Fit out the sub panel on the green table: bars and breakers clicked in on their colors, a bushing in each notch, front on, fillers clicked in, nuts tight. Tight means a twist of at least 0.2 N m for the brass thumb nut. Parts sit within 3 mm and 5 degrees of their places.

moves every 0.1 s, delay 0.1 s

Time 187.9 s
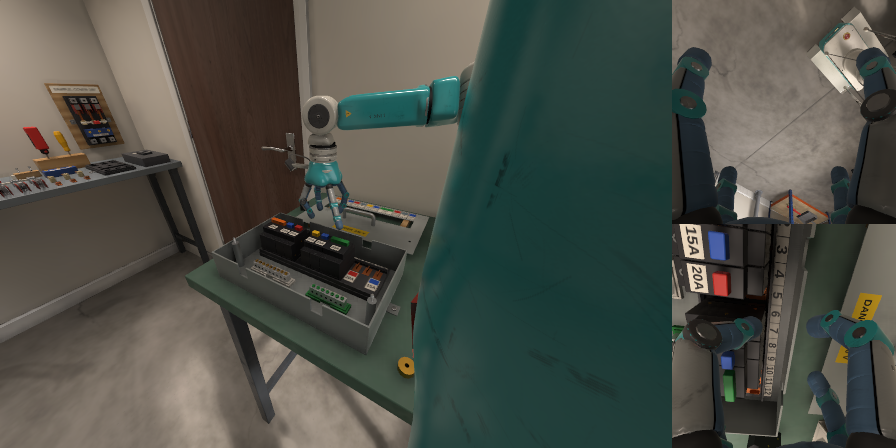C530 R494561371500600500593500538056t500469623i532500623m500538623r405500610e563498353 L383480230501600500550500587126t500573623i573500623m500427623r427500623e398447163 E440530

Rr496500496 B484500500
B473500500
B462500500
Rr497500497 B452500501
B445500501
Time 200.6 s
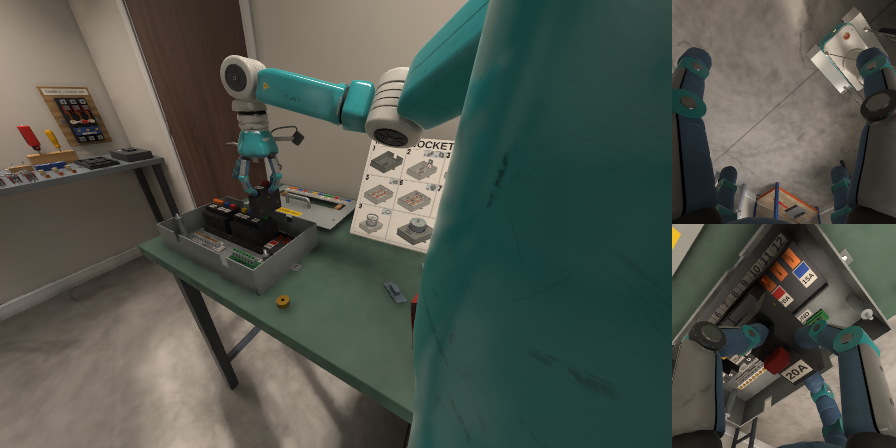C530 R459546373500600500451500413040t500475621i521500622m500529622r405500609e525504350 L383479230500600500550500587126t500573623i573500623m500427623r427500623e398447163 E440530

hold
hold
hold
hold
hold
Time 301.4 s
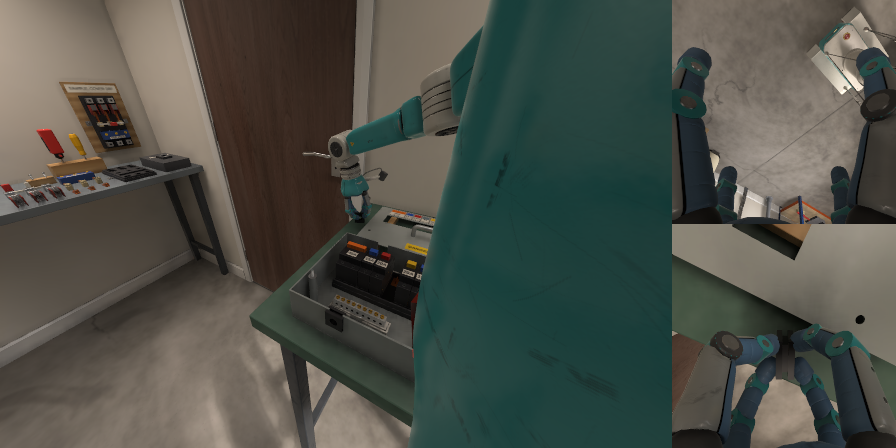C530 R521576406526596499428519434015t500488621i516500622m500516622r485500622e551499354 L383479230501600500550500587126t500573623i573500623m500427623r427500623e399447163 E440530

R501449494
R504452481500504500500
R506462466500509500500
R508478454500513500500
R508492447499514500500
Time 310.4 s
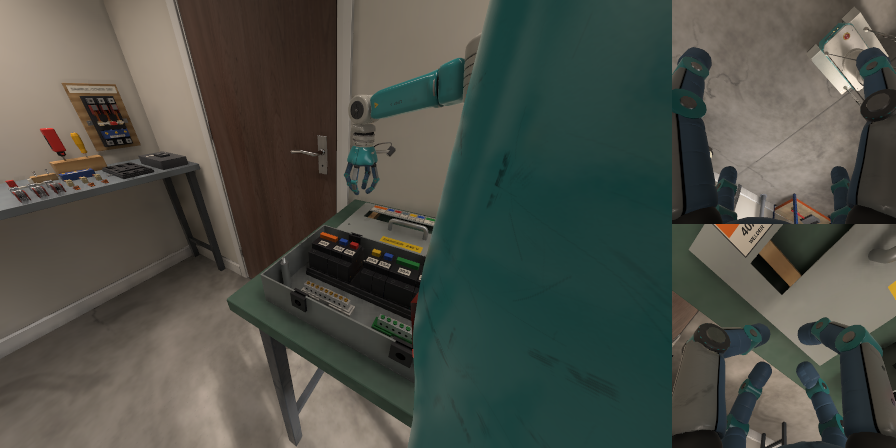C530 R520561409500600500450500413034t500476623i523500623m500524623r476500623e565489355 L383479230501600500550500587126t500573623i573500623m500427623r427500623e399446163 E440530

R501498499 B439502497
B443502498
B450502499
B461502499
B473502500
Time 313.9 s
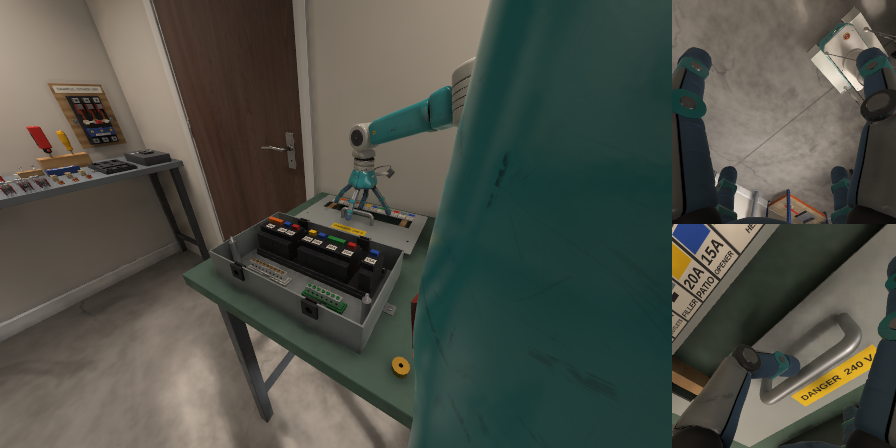C530 R521579408501600500450500413068t500507613i588500614m500588614r411500614e560499353 L383479230501600500550500587126t500573623i573500623m500427623r427500623e399447163 E440530

R497514492
R495508489
R495503488
R497500492
hold
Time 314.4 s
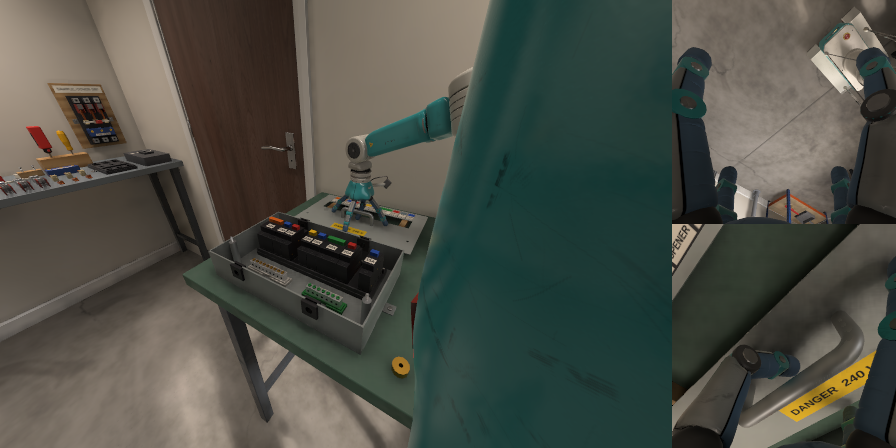C530 R519583403501600500450501413068t500507613i588500614m500588614r411500614e561501352 L383479230501600500550500587126t500573623i573500623m500427623r427500623e399447163 E440530

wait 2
Rt500512484i495500504m500495504r506500504
Rt500516472
Rt500514474i495500503
Rt500512464
Rt500510457i495500502m500495503r504500503
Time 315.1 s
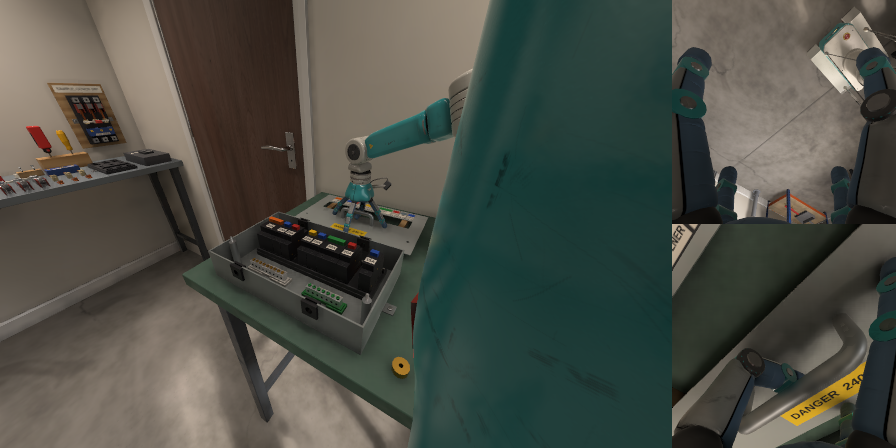C530 R519585403501600500450500413056t500516600i586500616m500586616r415500616e561501352 L383479230501600499550500587126t500573623i573500623m500427623r427500623e398447163 E440530

Rt500506454i493500503m500492504r507500504
Rt500503454i489500505m500491504r510500506
Rt500504457i484500508m500490505r516500509
Ri481500510m500486506
Rm500483508
hold
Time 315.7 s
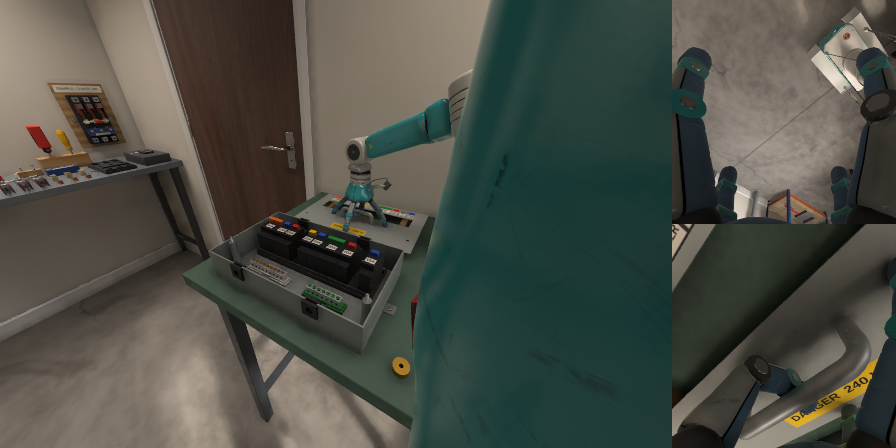C530 R519585403501600500450500413051t500521590i588500614m500585616r412500615e560501352 L383479230501600499550500587126t500573623i573500623m500427623r427500623e399446163 E440530

hold
R500482500
R500470500
R501462500
R502459498
R501459499
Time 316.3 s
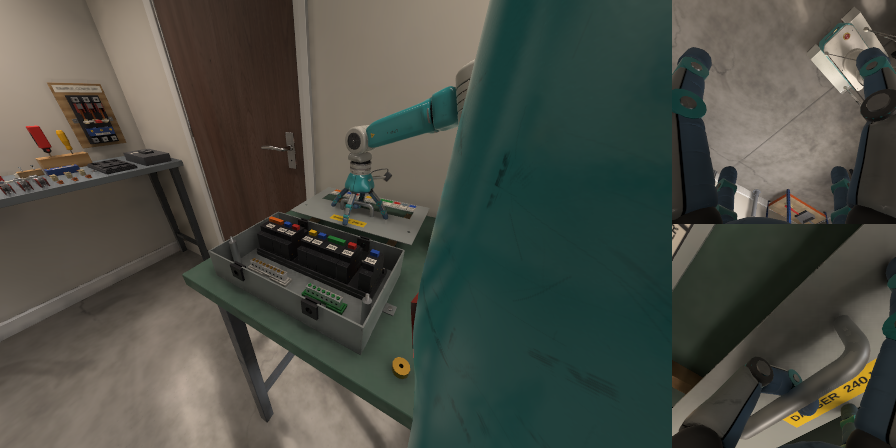C530 R519574403501600500450500413051t500521589i587500614m500585616r412500615e565494353 L383479230501600499550500587126t500573623i573500623m500427623r427500623e399447163 E440530

R499462497
R494469487
R488475476
R482485466
R479491462
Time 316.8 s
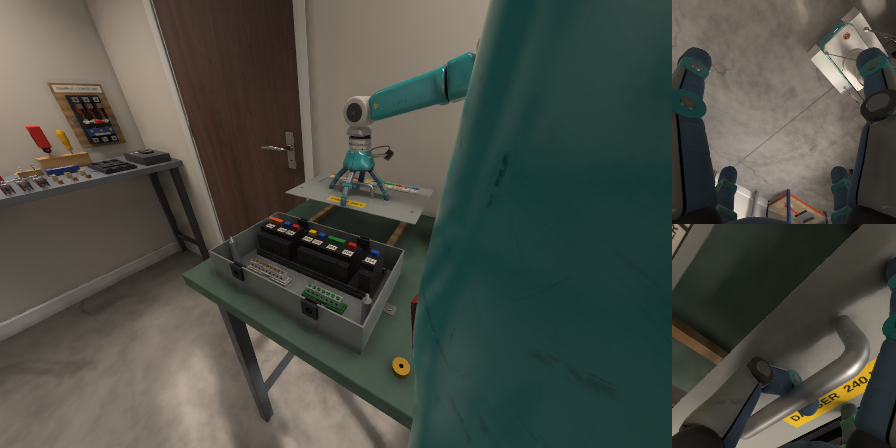C530 R515560397501600500450500413051t500521589i587500614m500585616r412500615e570485354 L383479230501600499550500587126t500573623i573500623m500427623r427500623e399447163 E440530

R478495459500500501500
R478494459
R478495459
R477495460
R477495459
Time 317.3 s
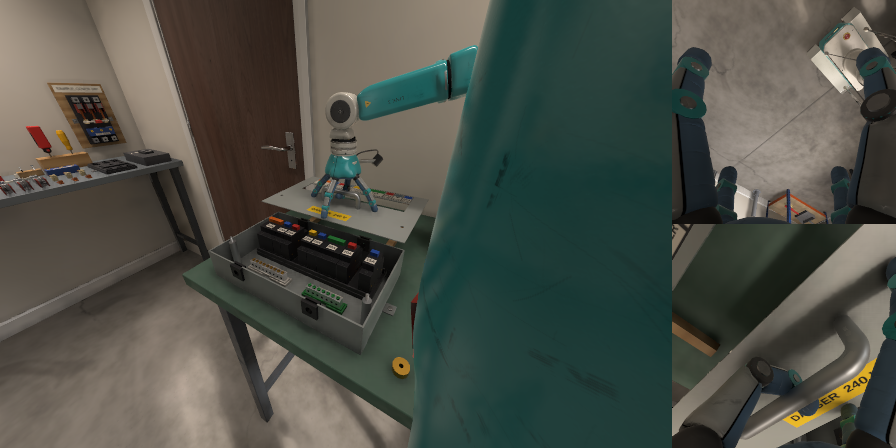C530 R503560376500600500450500413051t500521589i587500614m500585616r412500615e568487354 L383479230501600499550500587126t500573623i573500623m500427623r427500623e398447163 E440530

R478494459500501500500
R478494459
R478495459
R478495459
R479495461
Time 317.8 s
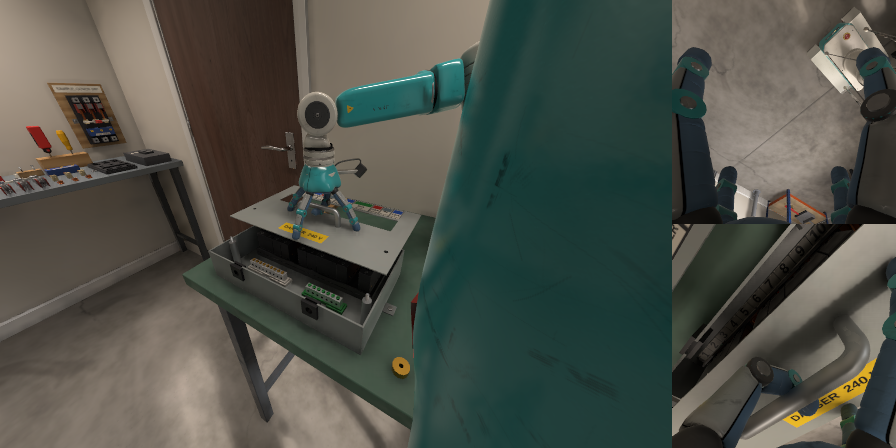C530 R491560354500600500449500414051t500521589i587500614m500585616r412500615e560494354 L383479230501600500550500587126t500573623i573500623m500427623r427500623e399447163 E440530

R483499468
R489502478
R496501489
R499497496
hold
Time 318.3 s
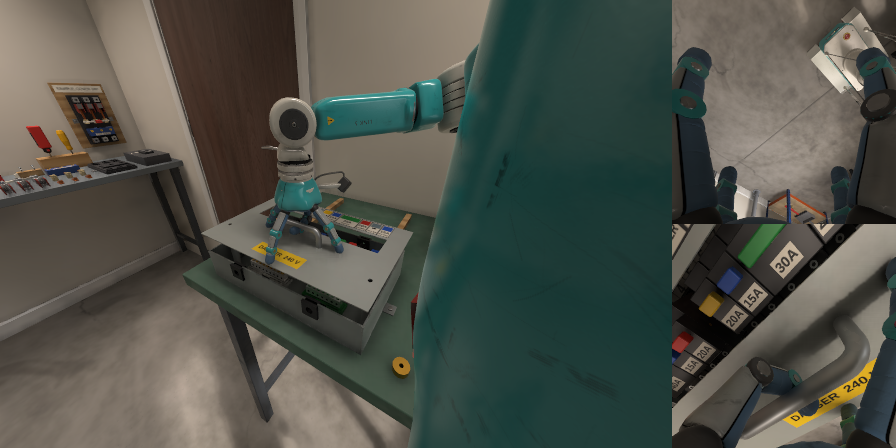C530 R484562342500600500449500414050t500521589i587500614m500585616r412500615e555500353 L383479230501600500550500587126t500573623i573500623m500427623r427500623e399447163 E440530

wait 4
R502495499
hold
hold
hold
R499500499
R497505499500499501500
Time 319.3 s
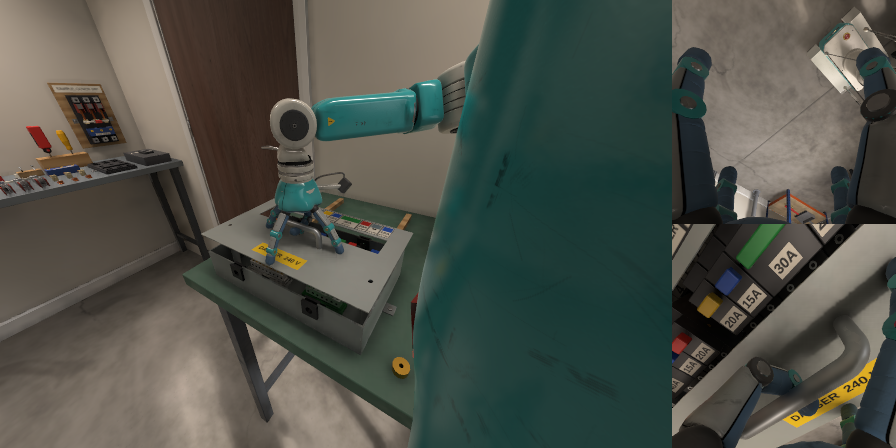C530 R484562342500600500449500414050t500521589i587500614m500585616r412500615e555500353 L383479230501600500550500587126t500573623i573500623m500427623r427500623e399447163 E440530

R498507498
R500506499
R501502499
hold
hold
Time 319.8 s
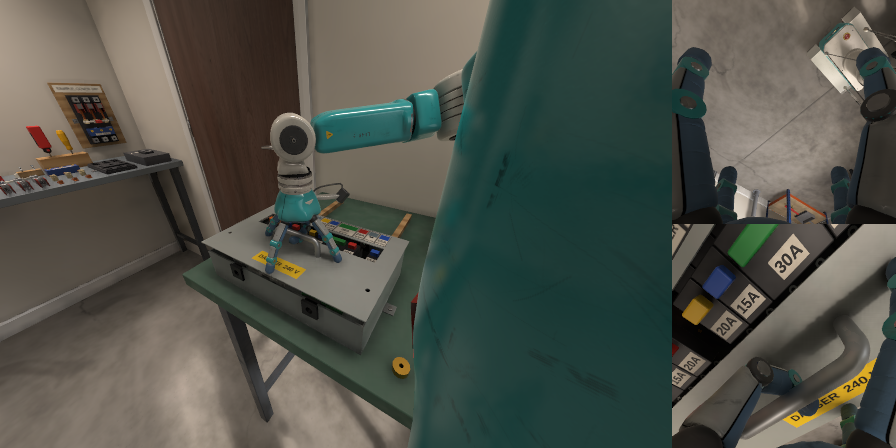C530 R483567342499600499450499413050t500521589i587500614m500585616r412500615e554503352 L383479230501600500550500587126t500573623i573500623m500427623r427500623e399447163 E440530

R501498499
R501501499500500499500
R501503499
R501501499
R501499498
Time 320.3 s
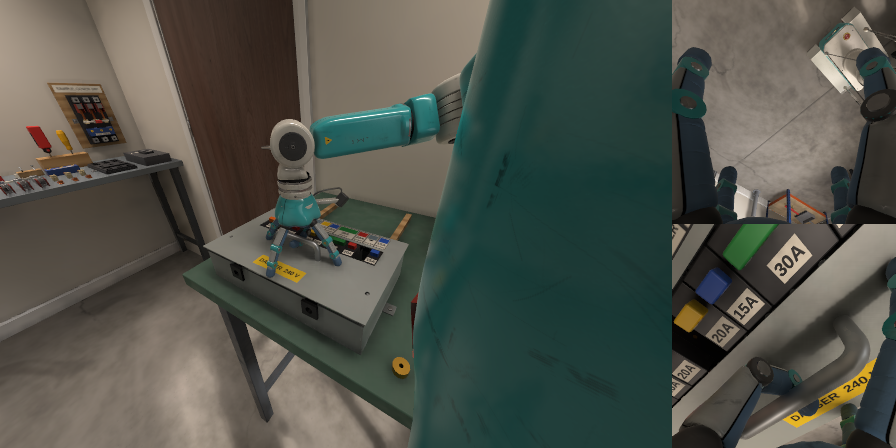C530 R483570342500600498450499413050t500521589i587500614m500585616r412500615e554504352 L383479230501600500550500587126t500573623i573500623m500427623r427500623e399447163 E440530

hold
hold
hold
R500499500
R501502500
R501501499
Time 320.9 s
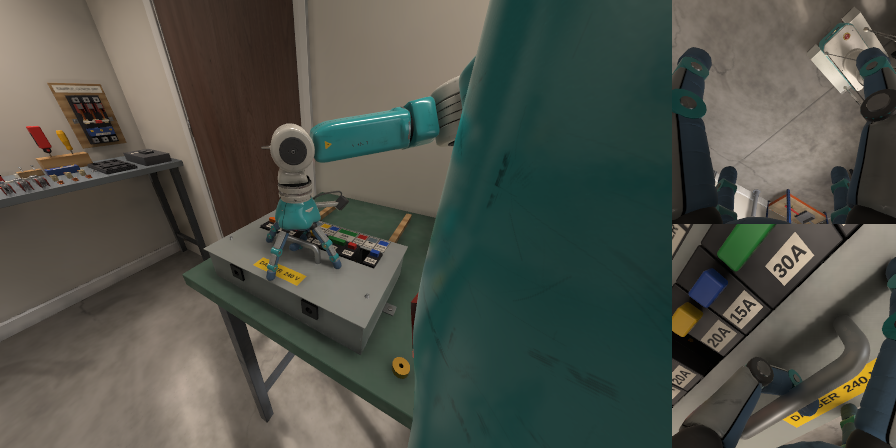C530 R483572342500600498450499413050t500521589i587500614m500585616r412500615e554505351 L383479230501600500550500587126t500573623i573500623m500427623r427500623e399447163 E440530

hold
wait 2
Rt500501502i502500499m500505497r500500501
Rt500476531i503500498m500507495
Rt500462536m500510493r500500499
Rt500457532i503500498m500506495
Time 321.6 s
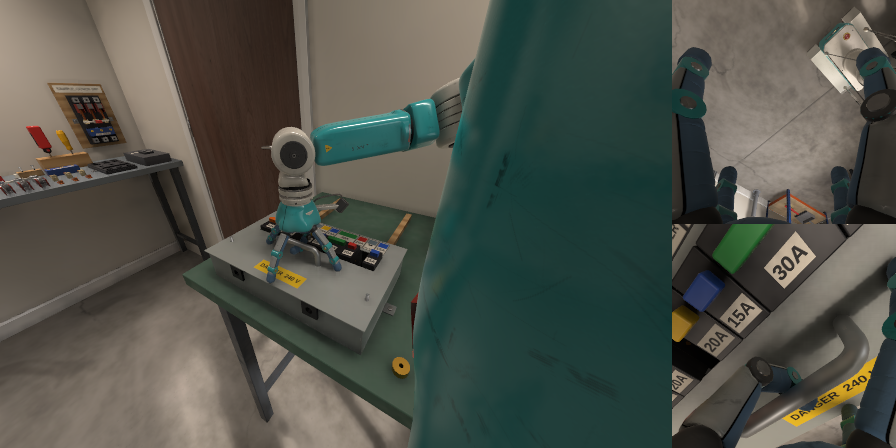C530 R483572342500600499450499413062t500514605i589500614m500589613r412500615e553505352 L383479230501600500550500587126t500573623i573500623m500427623r427500623e399447163 E440530

R502503500499500500500t500485510i501500500m500500501
Rt500503496i499500501m500496503
Rt500511491r499500500
Rt500515486
Rt500518482m500498501
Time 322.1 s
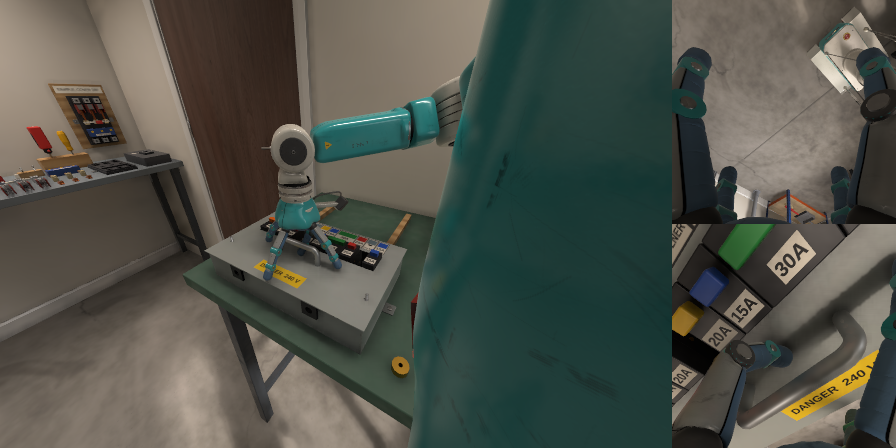C530 R483572343500600498450498413073t500504614i589500613m500590613r411500614e554505351 L383479230501600500550500587126t500573623i573500623m500427623r427500623e398447163 E440530

R501500498t500510494
Rt500498505i498500501r502500501
Rt500487515
R501499500t500486513i497500502r504500502
R505495506t500494505r505500503
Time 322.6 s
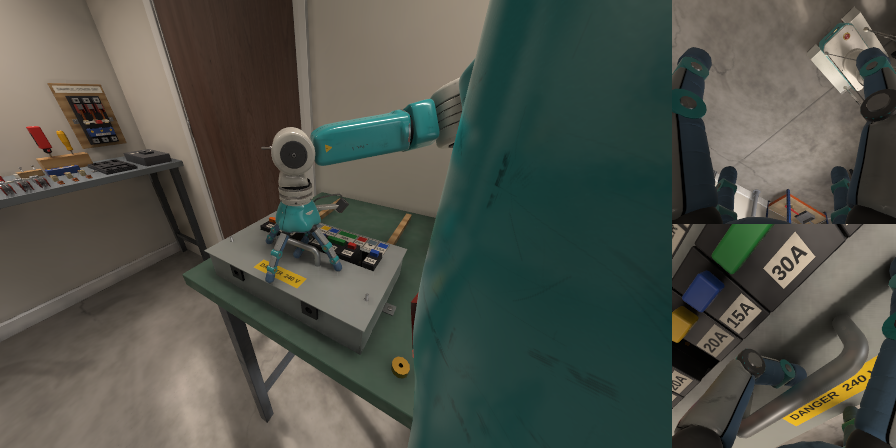C530 R483572342500600498450498413066t500509612i589500613m500588614r411500614e554505351 L383479230501600500550500587126t500573623i573500623m500427623r427500623e399447163 E440530

R508490512t500495503
R507479510i501500500r500500501
R504469504t500501499r498500499
R501467501t500503498r497500498
R501472500
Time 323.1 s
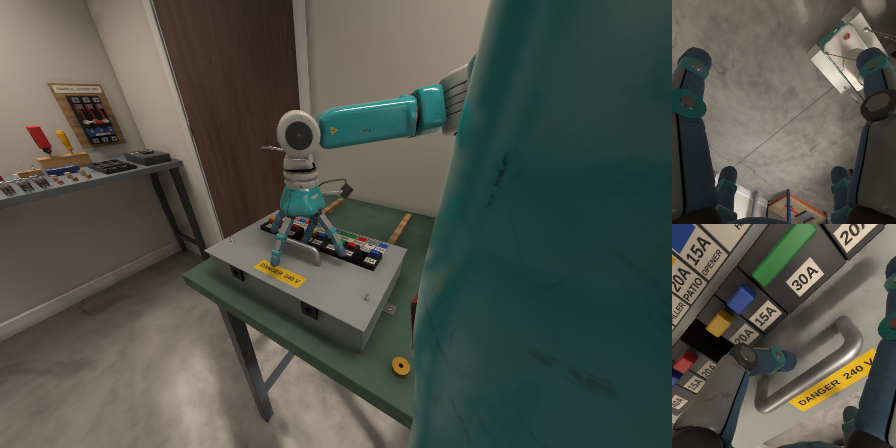C530 R485564346500600498450498413071t500504616i588500615m500588614r413500616e556500353 L383479230501600500550500587126t500573623i573500623m500427623r427500623e398447163 E440530

R501483500t500502498m500501500
hold
hold
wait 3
R500499500
hold
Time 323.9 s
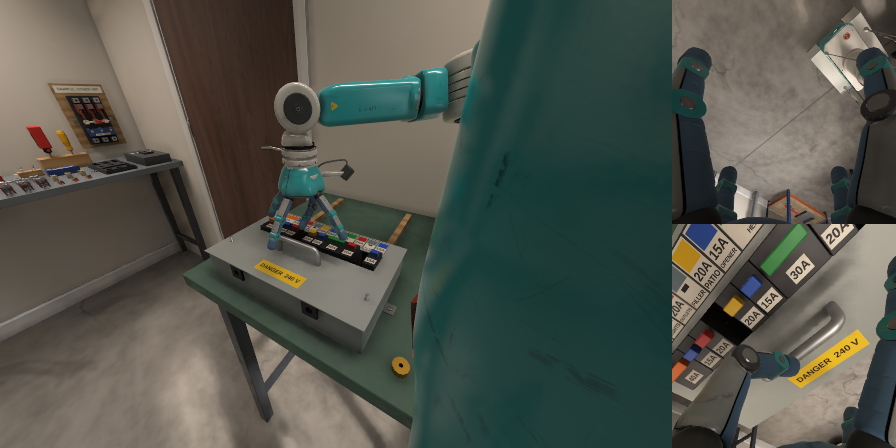C530 R485557346500600498450498413069t500507613i589500614m500589614r412500614e557496355 L383479230501600500550500587126t500573623i573500623m500427623r427500623e399447163 E440530

hold
R501499500
hold
R501498500501499500500t500488506i480500509m500479510r520500509
R503492501501495500500t500469510i472500509m500472509r528500509
R506486503500489500500
R512488508500475501500i483500502m500483502r518500502
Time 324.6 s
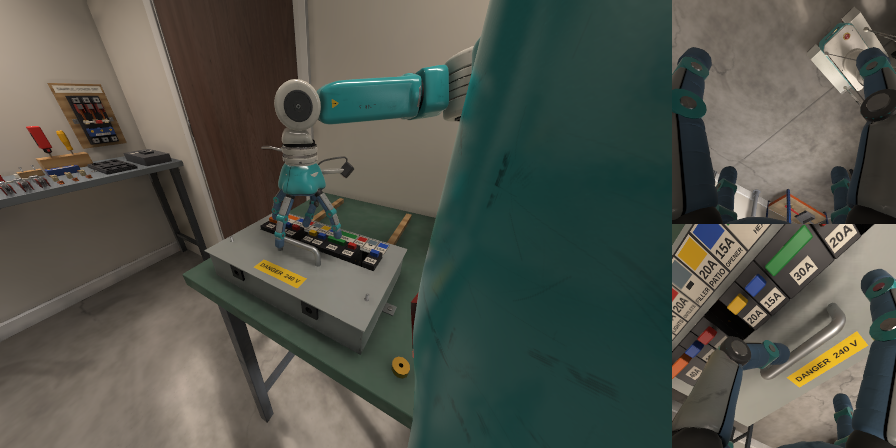C530 R486554347500600499457499410069t500484622i566500623m500566623r434500623e558494355 L383479230501600500550500587126t500573623i573500623m500427623r427500623e399447163 E440530

R518494513501462501500i488500500m500487500r513500500
R520498514501459501500i488500500m500487500r512500500
R517499512501462500500i488500500m500487500r513500500
R512499508501471500500i488500500m500487500r513500500
R508499505501482500500i488500500m500487500r512500500
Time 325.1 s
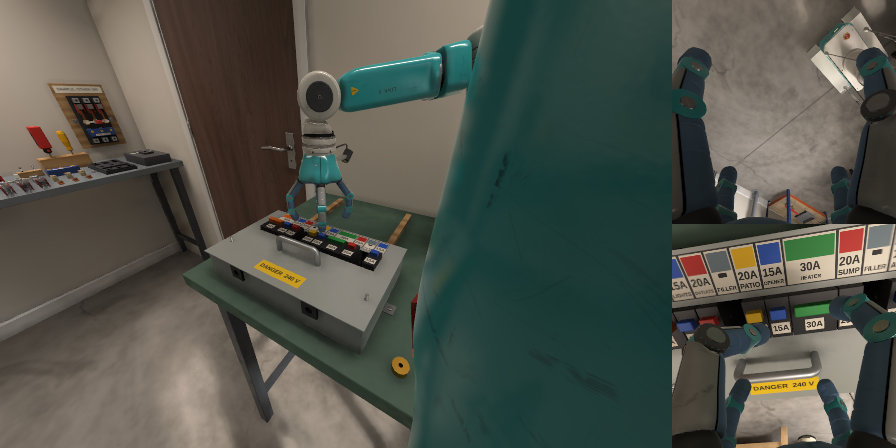C530 R494553353500600500521500402058t500476623i549500623m500548623r453500623e565485355 L383479230501600500550500587126t500573623i573500623m500427623r427500623e398447163 E440530

R505499502501491500500i488500500m500488500r512500500
Ri488500500m500488500r512500500
Ri488500500m500488500r512500500
Ri488500500m500488500r512500500
Ri491500500m500492500r508500500
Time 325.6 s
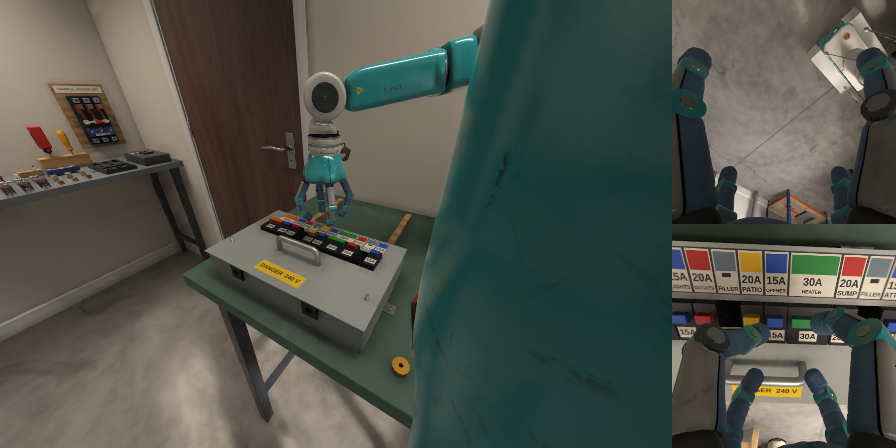C530 R496553354500600500529500404043t500476623i534500623m500533623r468500623e566484355 L383479230501600500550500587126t500573623i573500623m500427623r427500623e398447163 E440530

Rt500513495i483500494m500484494r516500494
Rt500500501i496500500m500497500r504500500 B497500500
Rt500509496i485500494m500486495r514500495 B489500500
Rt500493502i503500502m500503503r497500503 B480500500
Ri503500502 B470500499
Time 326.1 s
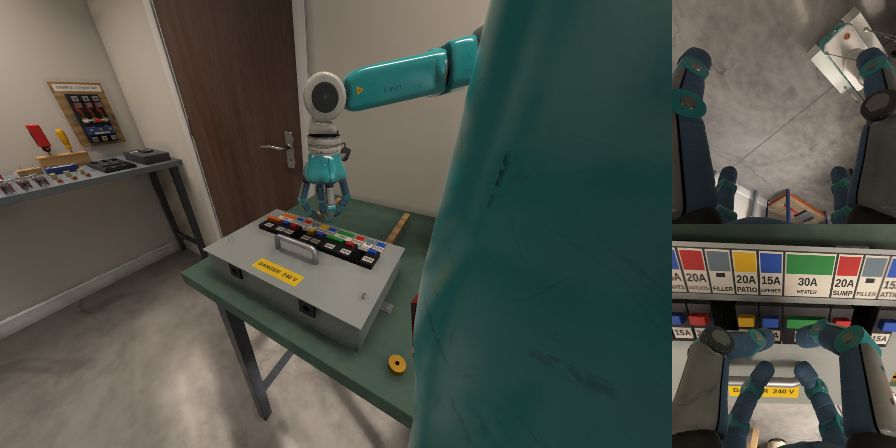C530 R496553354500600500529500404022t500483621i517500620m500518620r483500620e567484355 L383480230501600499550500587126t500573623i573500623m500427623r427500623e399446163 E440530

B461500499
B453500499
B447500499
B441500498
B436500498
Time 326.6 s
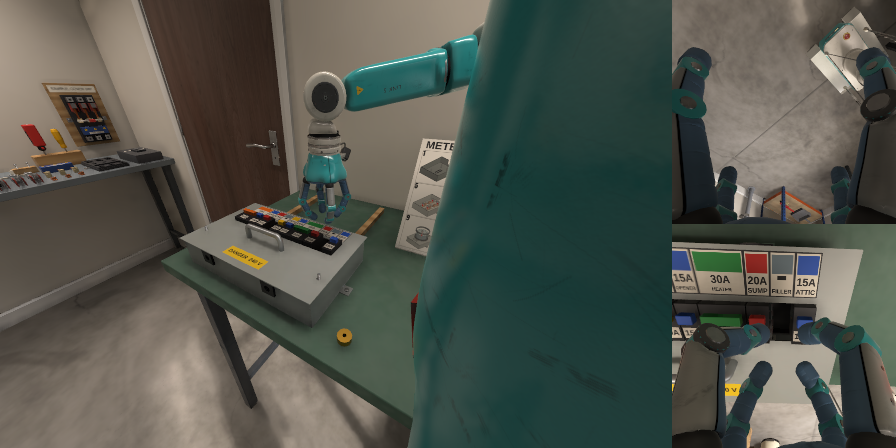C530 R496553354500600500529500404034t500476623i524500623m500523623r477500623e567484355 L383479230501600500550500587126t500573623i573500623m500427623r427500623e399447163 E440530

B432500498
B431500498
B430500498
B432500498
R500499500 B435500498
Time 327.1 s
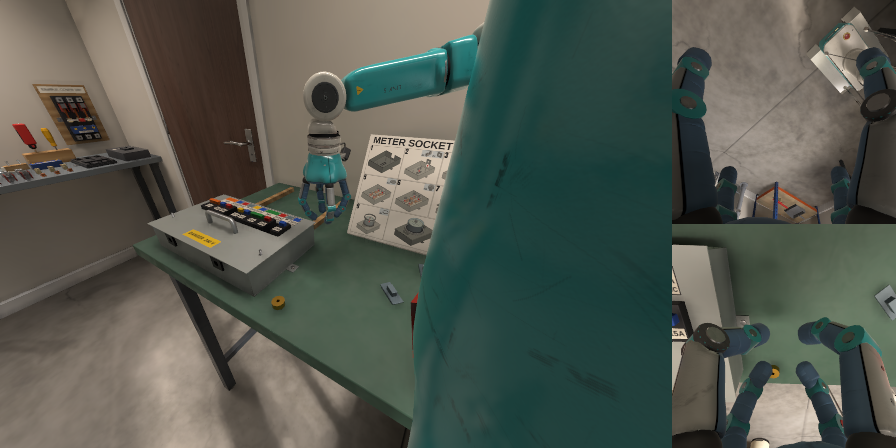C530 R495553354500600500529500404034t500476623i524500623m500524623r477500623e566484355 L383479230501600500550500587126t500573623i573500623m500427623r427500623e398447163 E440530

B439500498
B445500498
B452500498
B460500498
B469500499
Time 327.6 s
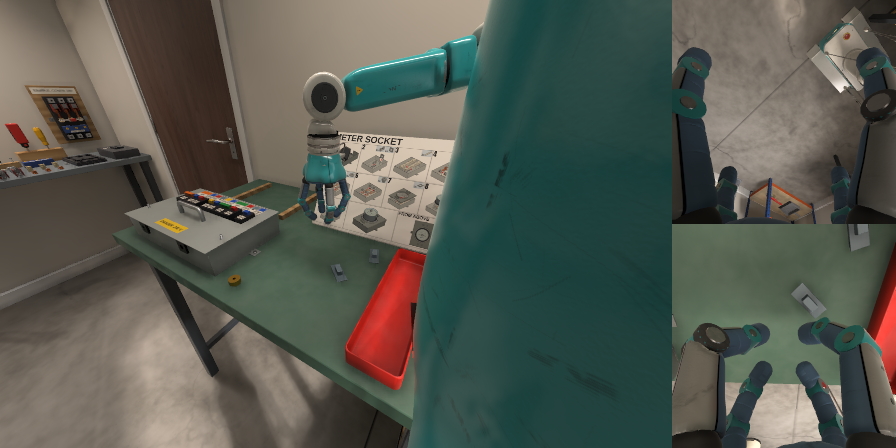C530 R495553354500600500529500404034t500476623i524500623m500524623r477500623e566484356 L383479230501600500550500587126t500573623i573500623m500427623r427500623e398447163 E440530

B478500499
B488500499
hold
hold
hold
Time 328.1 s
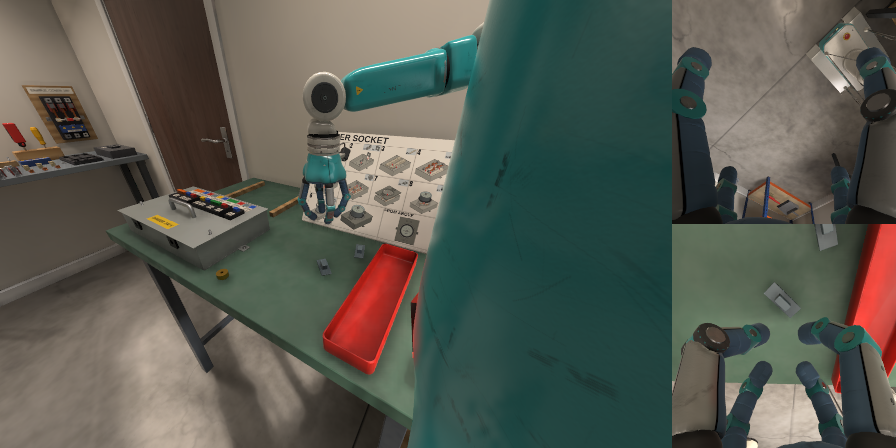C530 R495553354500600500529500404034t500476623i524500623m500524623r477500623e566484355 L383479230501600500550500587126t500573623i573500623m500427623r427500623e399447163 E440530

hold
hold
hold
hold
hold
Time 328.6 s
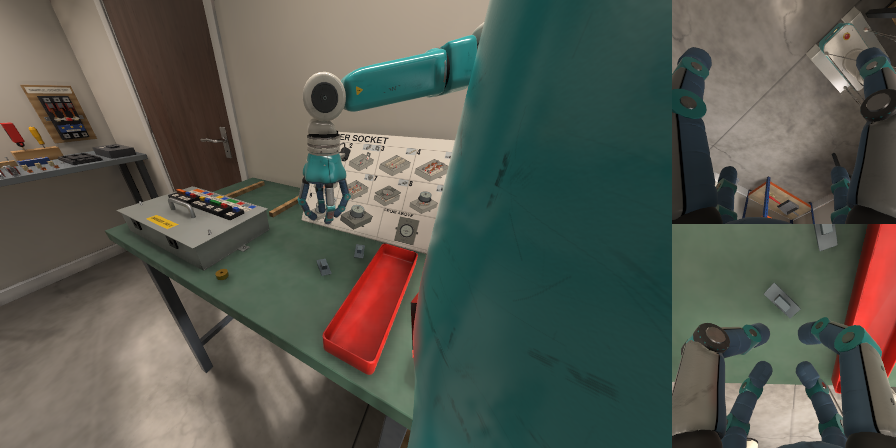C530 R495553354500600500529500404034t500476623i524500623m500524623r477500623e566484355 L383479230501600500550500587126t500573623i573500623m500427623r427500623e399447163 E440530

hold
hold
R501513498 B500500500
R500529497
R500541497500499500500
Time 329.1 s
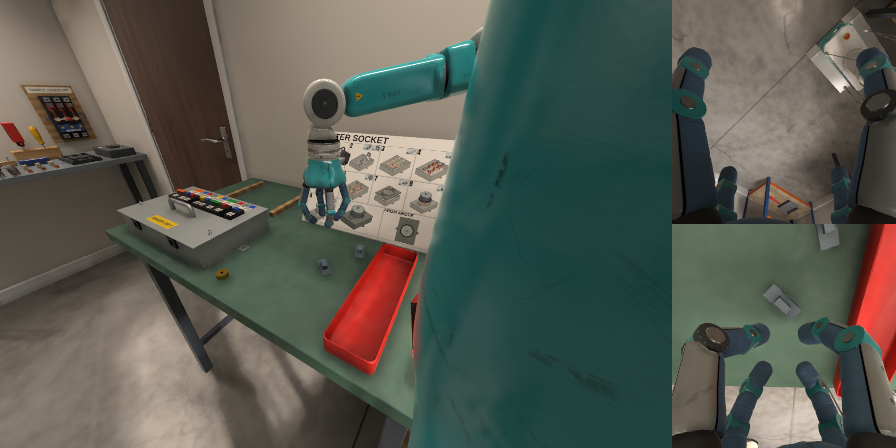C530 R495560354500600500529500404034t500476623i524500623m500524623r477500623e566488355 L383479230501600500550500587126t500573623i573500623m500427623r427500623e399447163 E440530

R501546498
R501540498
R501528499
R501513499
hold
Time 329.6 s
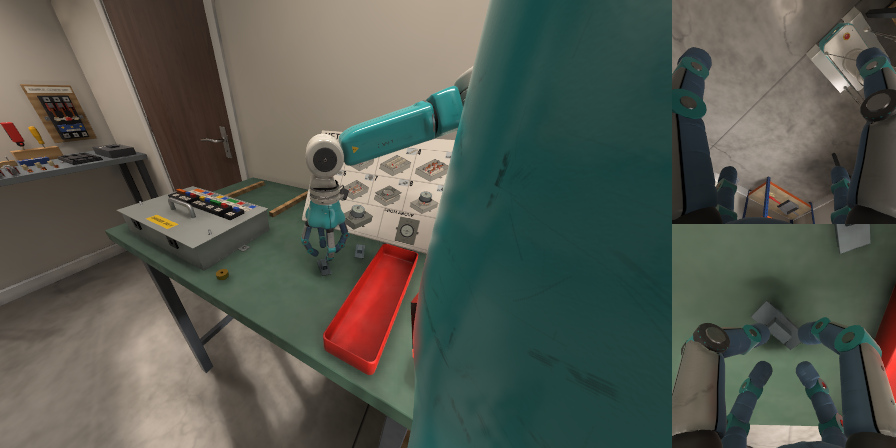C530 R496578353500600500530500405034t500476623i524500623m500524623r477500623e563499352 L383479230501600500550500587126t500573623i573500623m500427623r427500623e399447163 E440530

hold
hold
hold
hold
R498508501
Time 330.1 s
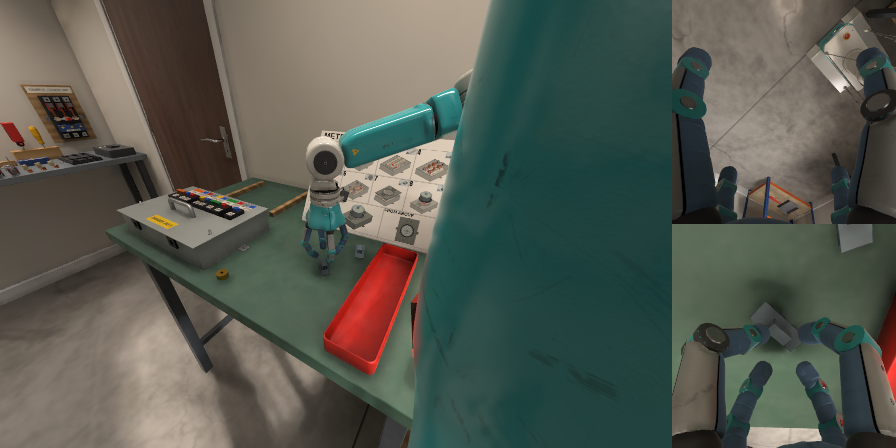C530 R496578353500600500530500405034t500476623i524500623m500524623r477500623e563499352 L383479230501600500550500587126t500573623i573500623m500427623r427500623e398447163 E440530

R497516502500501500500
R498518502
R499515501
R500509499
hold
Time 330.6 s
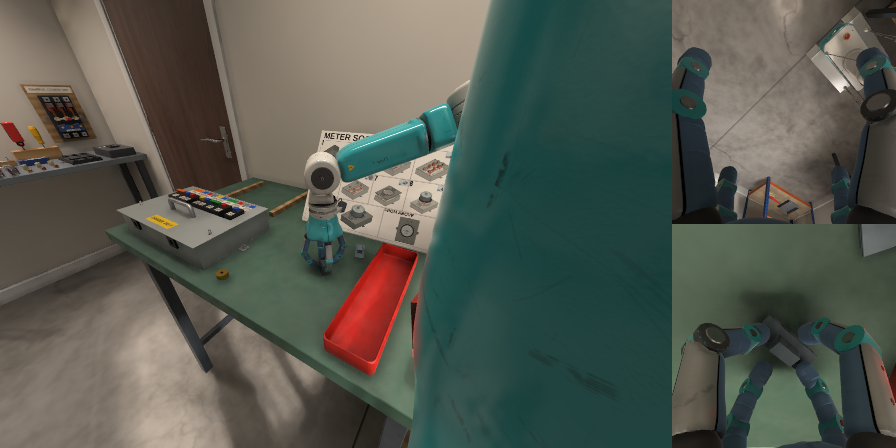C530 R494586354500600500529500404034t500476623i524500623m500524623r477500623e561504351 L383479230501600500550500587126t500573623i573500623m500427623r427500623e399447163 E440530

hold
hold
Rt500504500i495500500m500495500r505500500
hold
Rt500504500i495500500m500495500r505500500
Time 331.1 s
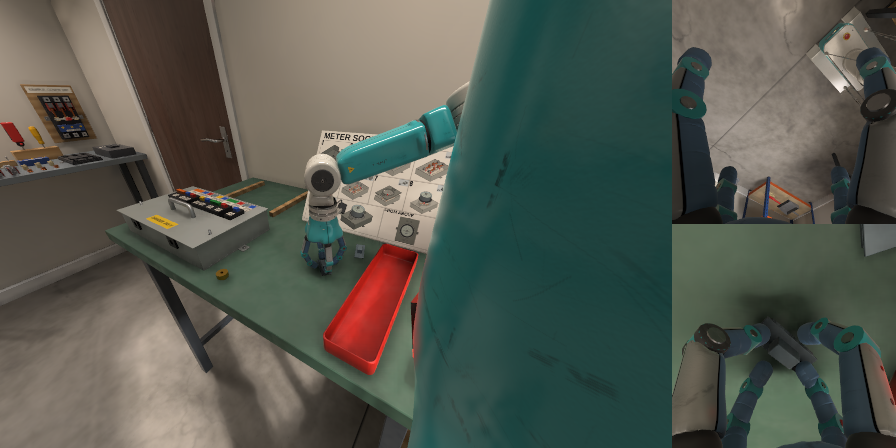C530 R495586353500600500529500404029t500479623i521500623m500521623r479500623e561504351 L383479230501600500550500587126t500573623i573500623m500427623r427500623e399447163 E440530

Rt500504500i494500500m500495500r506500500
Rt500504500i495500500m500495500r505500500
Rt500504500i495500500m500495500r506500500
Rt500501501i494500500m500499500r506500500
Rt500499500i494500500r506500500
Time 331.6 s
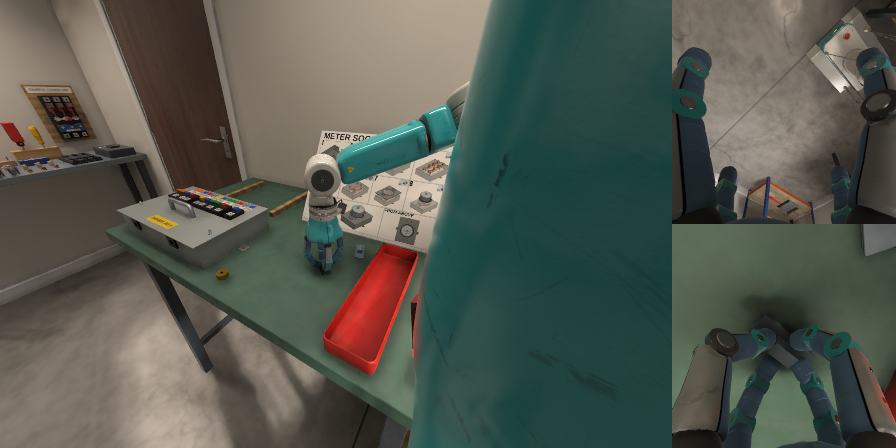C530 R495586353500600500529500404021t500482624i514500624m500517624r486500624e561504351 L383479230501600500550500587126t500573623i573500623m500427623r427500623e399447163 E440530

Ri494500500r506500500
Ri494500499r501500499
Rt500502499i497500498m500497498r504500498
Rt500519490i475500482m500474484r526500481
Rt500530479i462500463m500460466r540500462
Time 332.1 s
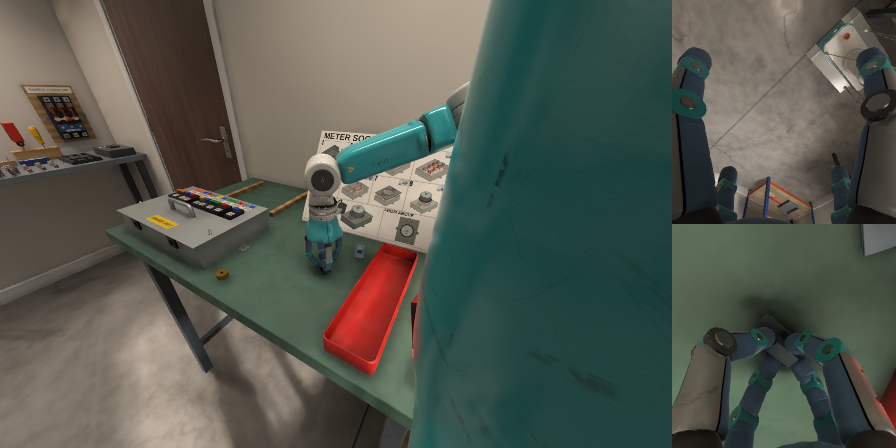C530 R495586353500600500529500404022t500482623i510500624m500517623r488500624e561504351 L383479230501600500550500587126t500573623i573500623m500427623r427500623e398447163 E440530

Rt500530477i461500460m500460463r541500459
R501490500t500529478i462500461m500461464r540500460
R501476500t500529479i462500462m500461465r539500461
R501460500
R500449499
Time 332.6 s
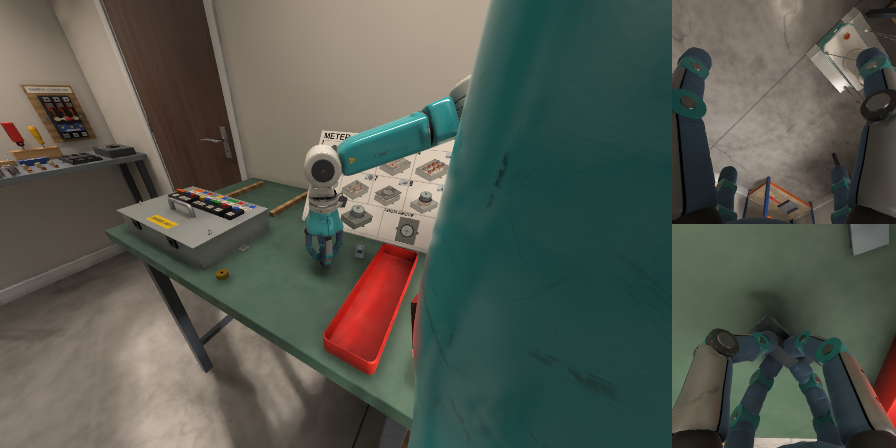C530 R495577354500600500529500404017t500484622i509500622m500515622r490500623e563499352 L383479230501600500550500587126t500573623i573500623m500427623r427500623e399447163 E440530

R497445501
R492445504500501500500t500530477i461500459m500459461r541500457
R480455510500512500500
R465471518499530500500t500528480i463500463m500461465r539500461
R454486522499541500500
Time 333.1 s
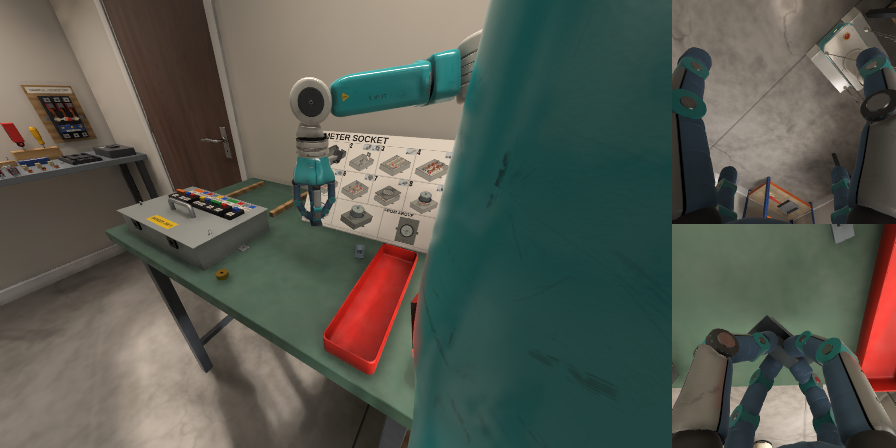C530 R486553358500600500508500400017t500484622i509500622m500515622r490500623e557490356 L383479230501600500550500587126t500573623i573500623m500427623r427500623e398447163 E440530

R450495523500542500500
R456498520500535500500
R467499515500527500500t500530477i461500459m500459461r541500457
R481499510500517500500
R492499504t500528480i463500463m500461465r539500461
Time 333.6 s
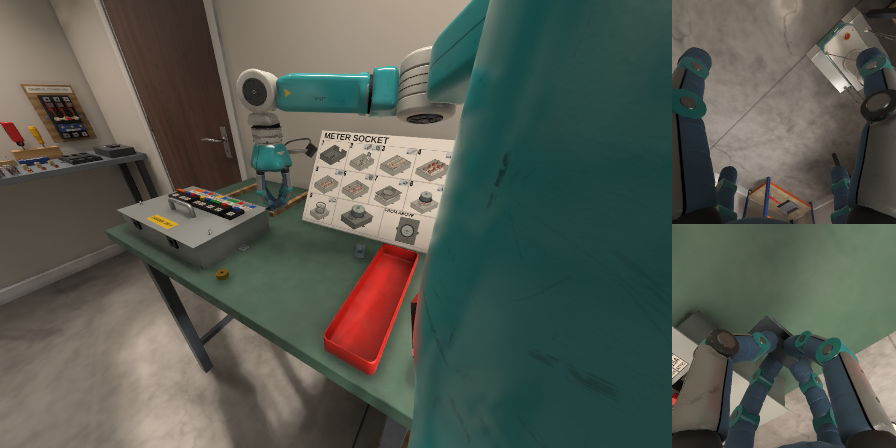C530 R465552368501600500452500412017t500484622i509500622m500515622r490500623e536497355 L383479230501600500550500587126t500573623i573500623m500427623r427500623e399447163 E440530

R499498501501501501500
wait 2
R501499499500500500500
Rt500528479i473500478r529500477
Ri503500497r499500496
Ri515500502r482500503
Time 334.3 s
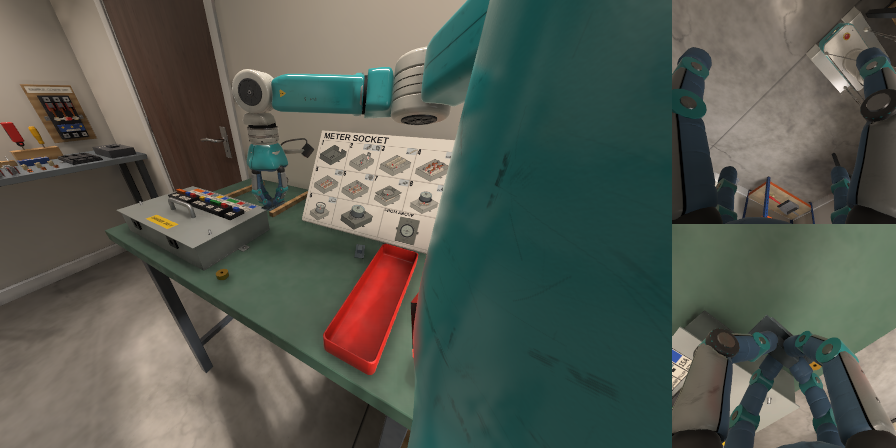C530 R465552368500600500451500413017t500484622i509500622m500515622r490500623e536497355 L383479230501600500550500587126t500573623i573500623m500427623r427500623e399447163 E440530

Ri527500507r473500507
Ri527500506r473500506
Ri527500504r472500503
Ri528500500r472500499
Ri528500498r472500497
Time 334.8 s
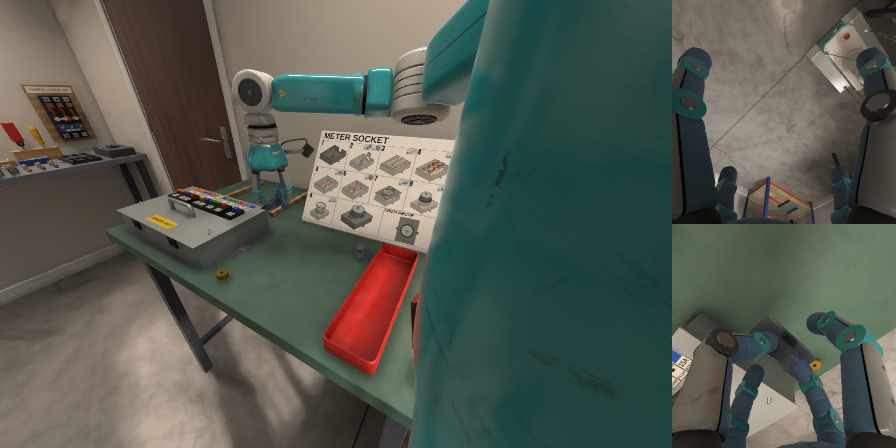C530 R465552368500600500451500413017t500484622i536500628m500515622r463500628e536497355 L383479230501600500550500587126t500573623i573500623m500427623r427500623e399447163 E440530

Ri528500495r472500494
Ri528500491m500461464r473500490
Ri527500488r474500488
Ri525500486r475500485
hold
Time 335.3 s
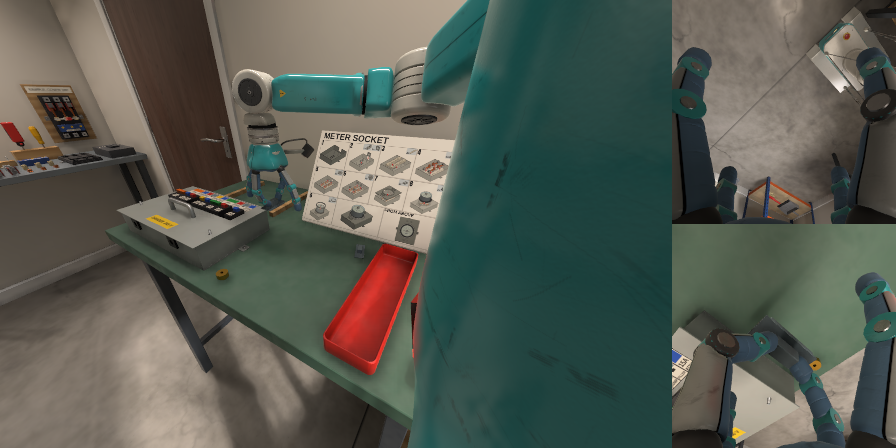C530 R465552368500600500451500413017t500485622i580500619m500515622r419500619e536497355 L383479230501600500550500587126t500573623i573500623m500427623r427500623e399447163 E440530

hold
B506500500
B516500500
R499500501 B526500501
B536500501
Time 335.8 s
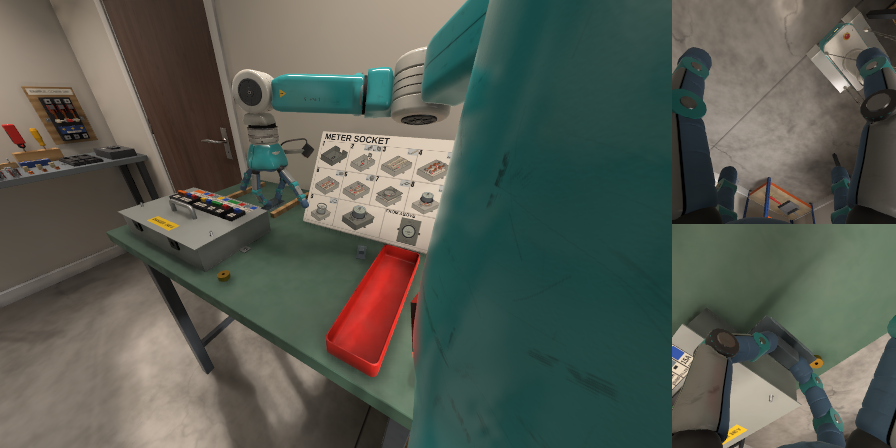C530 R465551368500600501451500413017t500485622i592500611m500515622r406500609e534497356 L383479230500600500550500587126t500573623i573500623m500427623r427500623e396447164 E440530

B546500501
B553500502
B559500502
B565500502
B568500503
